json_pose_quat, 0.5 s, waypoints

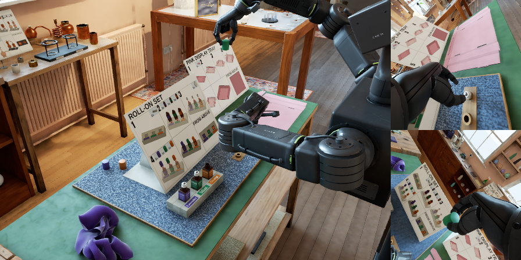R 595 -142 1303, 0 0 -100, 87 50 0, 18, tips 12 24 105, 20 55 105, 5 54 105, -9 36 47, -18 35 42. L 500 -213 934, 0 -1 -100, -65 76 0, 17, tips 12 -19 104, 13 -60 105, 6 -37 62, -8 -34 55, -18 -34 49. Base. Camera -43 885 1678, 51 -68 -52, -80 -60 0
{"right": {"position": [0.595, -0.142, 1.303], "rotation": [0.000, 0.502, 0.865, -0.002], "gripper": 0.018, "thumb": [0.012, 0.024, 0.105], "index": [0.020, 0.055, 0.105], "middle": [0.005, 0.054, 0.105], "ring": [-0.009, 0.036, 0.047], "little": [-0.018, 0.035, 0.042]}, "left": {"position": [0.500, -0.213, 0.934], "rotation": [0.001, 0.345, -0.939, 0.003], "gripper": 0.017, "thumb": [0.012, -0.019, 0.104], "index": [0.013, -0.060, 0.105], "middle": [0.006, -0.037, 0.062], "ring": [-0.008, -0.034, 0.055], "little": [-0.018, -0.034, 0.049]}, "base": [0.000, 0.000, 0.000]}

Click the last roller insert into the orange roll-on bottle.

{"right": {"rotation": [0.001, 0.502, 0.865, -0.002], "gripper": 0.003, "thumb": [0.014, 0.037, 0.101], "index": [0.019, 0.047, 0.103], "middle": [0.005, 0.049, 0.103]}, "left": {"position": [0.500, -0.210, 0.934], "thumb": [0.013, -0.019, 0.104]}}
